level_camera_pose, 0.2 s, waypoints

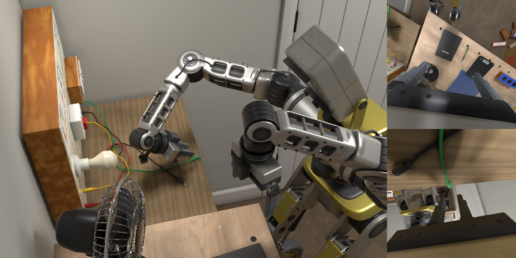R -49 1305 1174, 65 66 37, -50 0 87, 28. L 106 895 686, 0 100 0, 50 0 -87, 110. Base. Camera 1367, -2 72 70, 100 2 0
R488826544565566537450500587028 L527724422500600500550500413110 B500500500

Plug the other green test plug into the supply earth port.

R489829544
